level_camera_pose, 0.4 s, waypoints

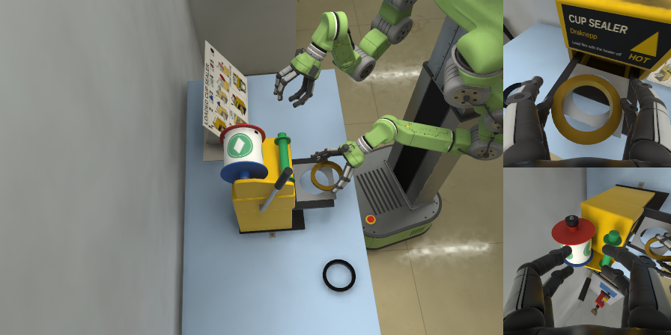R 28 1173 892, -56 68 -47, 76 65 4, 44, tips 18 -30 146, 18 30 147, -18 30 147, -18 -30 147. L 160 1441 758, -76 57 -32, -39 0 92, 126, tips 18 74 147, 18 -74 147, -18 -63 149, -18 63 149. Base. Camera 1667, -6 87 48, 100 7 0
R507793473444568453576565504044t500500500i500500500m500500500r500500500 L540860440424557468461500592126t500500500i500500500m500500500r500500500 B500500500

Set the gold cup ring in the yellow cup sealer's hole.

Rt500501499 L531864439424557468461498592126m500521503r500478503
